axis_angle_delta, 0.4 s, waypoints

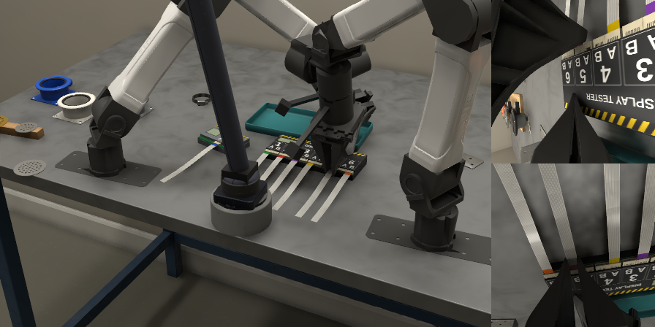R 171 -98 23, 26 -3 -97, 11 99 0, 10. L 240 -110 27, -52 -69 -51, 30 41 -86, 0. Camera -841 -388 647, 79 35 -50, 40 -92 -2

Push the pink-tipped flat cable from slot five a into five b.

right rotation: 0.04 0.39 0.92 0.2; gripper: 0.0
left position: 0.0 0.0 0.0; rotation: 0.03 -1.00 0.06 0.3
